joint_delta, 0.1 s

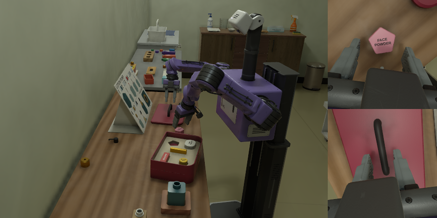R joints 110 116 78 129 -43 -110 -20, 325 -412 877, 10 28 -96, 94 -34 0, 36. L joints 126 -2 66 113 -64 -47 54, 323 -145 851, 13 -32 -94, -92 -40 0, 71. Torso joints 644. Base. Camera 724 1369 1617, -18 -90 -40, -98 19 3

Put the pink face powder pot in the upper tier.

R500504486499486511485500 B500500500
